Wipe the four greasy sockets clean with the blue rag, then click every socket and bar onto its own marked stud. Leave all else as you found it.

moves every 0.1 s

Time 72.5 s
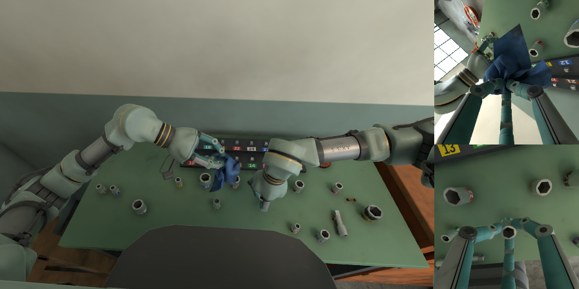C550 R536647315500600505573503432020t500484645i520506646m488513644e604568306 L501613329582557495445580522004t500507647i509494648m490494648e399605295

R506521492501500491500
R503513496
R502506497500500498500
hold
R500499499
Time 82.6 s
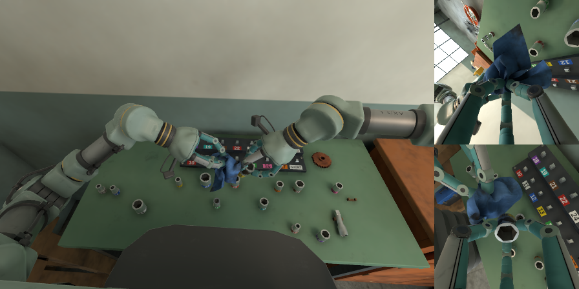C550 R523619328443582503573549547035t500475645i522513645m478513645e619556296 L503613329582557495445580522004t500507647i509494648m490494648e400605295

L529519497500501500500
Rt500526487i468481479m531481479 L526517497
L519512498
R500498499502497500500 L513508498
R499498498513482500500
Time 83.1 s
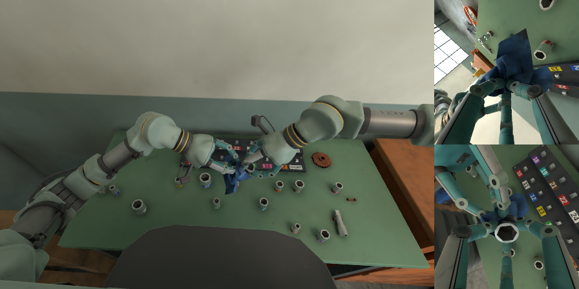C550 R523619328443582503573549548035t500475645i522513645m478513645e618556296 L512619329582557494445580523004t500507647i509494648m490494648e407609296

R499498499525465499500
R498497499535451499500t500525488i469481480m531482480 Lt500486492i481512487m519511488
R498497498539444498500e496492504 Lt500483491i478514485m521513486
R498497498540442498500t500524488 Lt500481489i476515482m524514483
R498497498541441498500 Lt500480488i473516480m526516481
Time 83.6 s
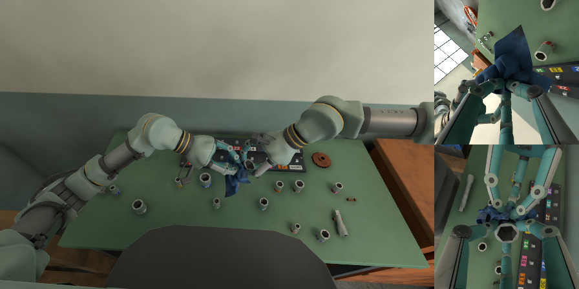C550 R523619328443582503523512597035t500476645i522514645m478513645e618554296 L512620329582557494445580523004t500507647i509494648m491494648e408610296

R498497498541441499500i470481481m531482481 Lt500478486i471518477m528517478
R498497498537447499500 L500499499t500477485i470518476m529518477
R498497498516477500500
R498497498491512501500
R498497498471541502500t500523489i472481482m531484482e499502501
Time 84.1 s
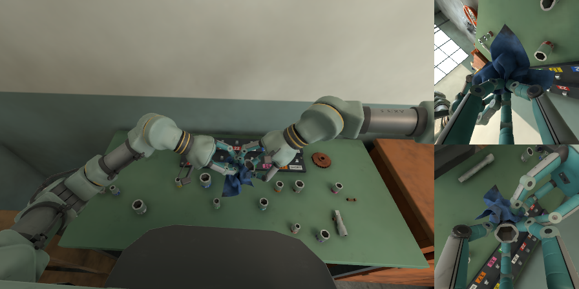C550 R523620328443582503486486598035t500475645i521514645m477512646e618553296 L512620329582557494445580523003t500507647i509494648m491494648e408610296

R498497498462554502500
R498497499459559502500 L501499499
R498497499459560503500
R499497499459560503500i472482482m530484482
R499497499459559503500t500522489i472483483m529484483
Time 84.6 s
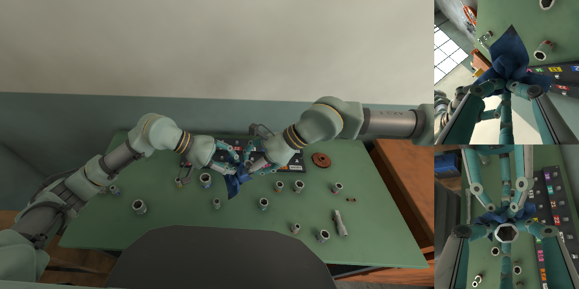C550 R523620328443582503564542564035t500475645i521514646m477513646e618556296 L512620329582557495445580523003t500507647i509494648m491494648e408610296

R499497499459559503500
R498497500459559503500i473483483e498506501 L502500498
R498497500459560502500
R498496500460560502500
R498496500460560502500
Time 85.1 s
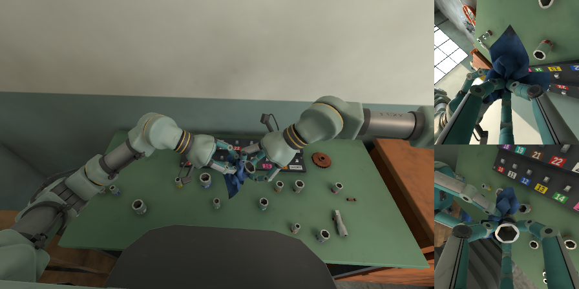C550 R523619328443582502578555470035t500476645i522515646m478514646e619558295 L512620330582558495445580523003t500507647i509494648m491494648e408610296

R498496501460560503500
R498497501459560503500
R498497501459560503500
R498497500459559503500
R498497500460559503500e499509499
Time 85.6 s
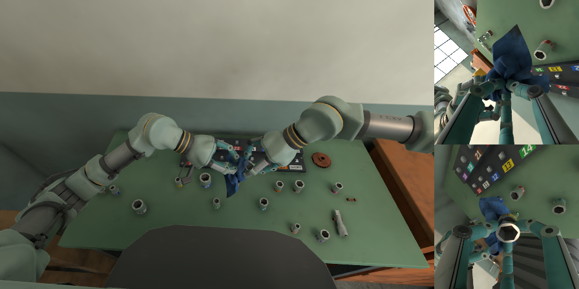C550 R523620328443582502528522407035t500476645i524514646m480515646e619561295 L512620329582557495445580523003t500507647i509494648m491494648e408610297

R498497500460559503500 L500499497
R498496500460560503500
R499496499459560502500
R499497500459560502500e498509500
R499497500459559503500
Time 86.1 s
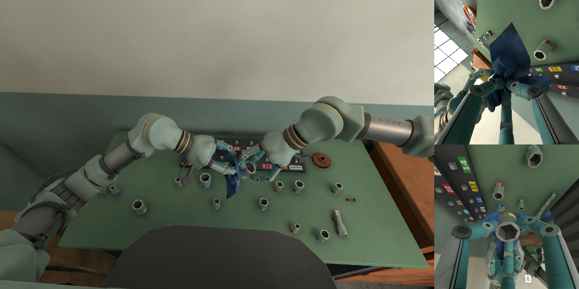C550 R523620328443582503450468419035t500475645i525512646m482515645e619565294 L512620329582557495445580523003t500507647i509494648m491494648e408610296

R498498500459559503500
R498497500459560503500t500523489i468484482m525481483 L501498497m529517477
R498497501459560502500
R498497500459560502500e497510500
R498498500461556502500 L500498497
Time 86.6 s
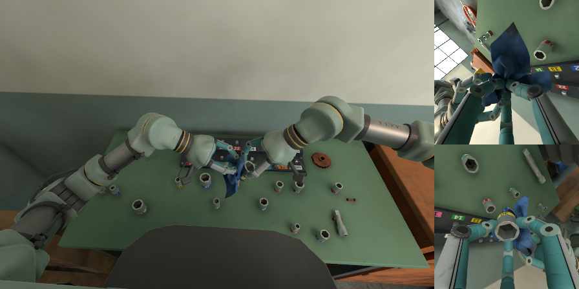C550 R523620328443582503418443506035t500474646i526510646m482514645e619569293 L512620329582557495445580523003t500507647i509494648m491494648e408610296

R498497500472541502500 L495495498
R498497500484524502500 L488491498
L477483499
L468476500t500482490i477515484m523514484
L467476501t500488494i484511490m516510490
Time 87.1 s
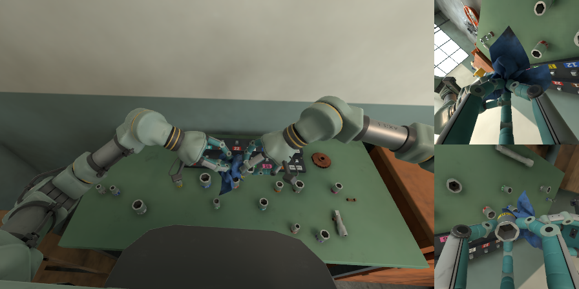C550 R523619328443582503425446539035t500474646i525511646m482514645e618571293 L505615329582557495445580523003t500507647i509494648m491494648e403607296

Rt500523490i469486483m524483484 L473480501
L484488499
hold
L498497499
hold
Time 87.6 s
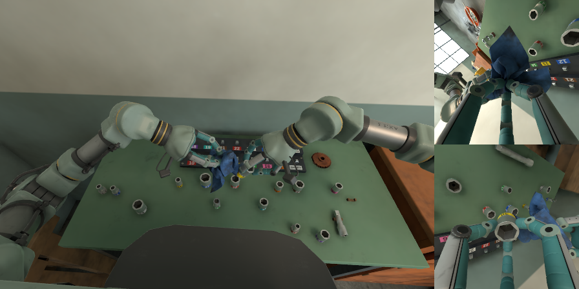C550 R523619328442582503425446539035t500474646i525511646m481514645e619571292 L500611329582557494445580523004t500507647i509494648m490494648e398604295

Rt500522490i470486484m524484485
hold
Ri471486485m523484485
hold
Ri472486485
Rt500521490
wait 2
R502493501501498499500 L493500501501500502500
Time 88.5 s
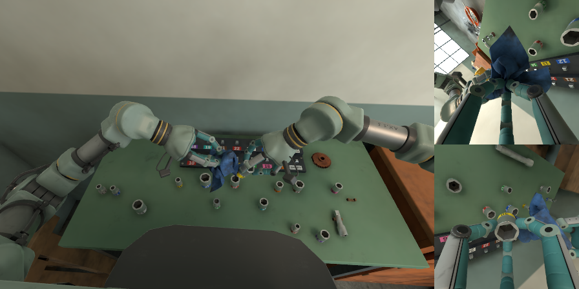C550 R523619328443582503425446539035t500474646i525511646m481513645e619571292 L499611330582557494445580523004t500507647i509494648m490494648e398604295

R506489506502495497500 L484502505501500505500
R516493519504485493500 L469506512501500511500
R527503534507476488500 L455509518501500516500
R538514547509467484500 L443512524501499520500
R543518554510462481500 L437513527501499522500
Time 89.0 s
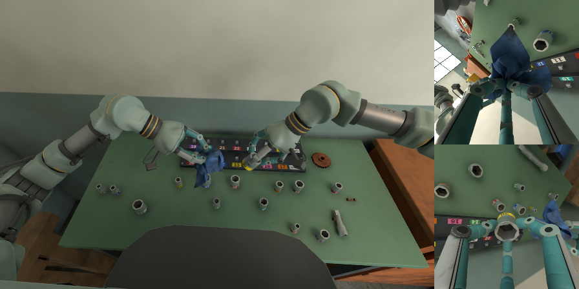C550 R530620337452587497414453519035t500474646i525511646m481513645e616565297 L487615335572569496434571524004t500507648i509494648m490494648e392596296

R546520556511460480500 L435514527501499524500
R546520556511459480500 L435514527501500524500t500487493i482511489m517510489
R547520556512459480500 L435514526502500524500
R547520555512460480500 L435514527502500524500i483511489m516510490
R546519553512461480500 L435514527502500524500i482511489m517510489
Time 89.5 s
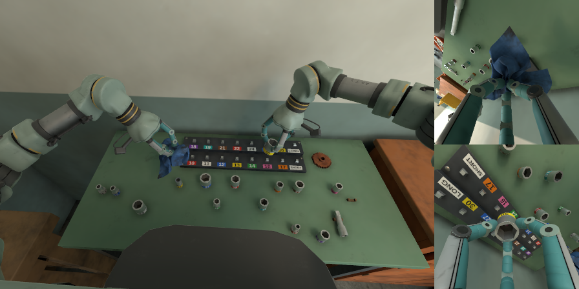C550 R550629360481598491410479463035t500474646i525511646m481513645e602557308 L460622346547588497415546524004t500507648i509494648m491494648e384581298

R543518549511464481500m524485485 L435515527501500525500
R533517537508472485500 L435515527501500524500
R522514524506481490500 L436515527502499524500t500484491i480513486m520512487
R511509511 L437515526502499524500t500482490i477514484m522513485
R505504503 L441516524502499523500t500480488i475516481m525515482
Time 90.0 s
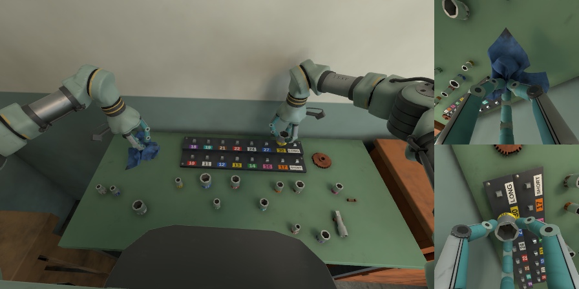C550 R563636374501600498428500431035t500474646i525511646m481514645e592557313 L433629358516599499404515524004t500507647i509494648m491494648e383572300

R502500499501499499500 L457524517501500517500t500478486i472517478m527516479
L475533510501500510500t500477485i470518476m529517477
L491541503
L498543500t500482489i477515483m523514484
L501537499t500488494i484511490m516510491
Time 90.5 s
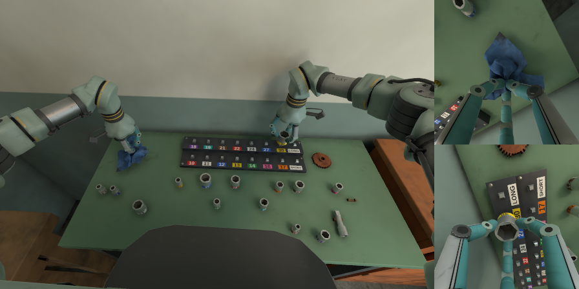C550 R563637375502600499428501430035t500474646i525511646m481514645e592557314 L421642363501600500403501524003t500507647i509494648m491494648e386575302

L501529498
L501517498m516510490
L501508498
hold
hold
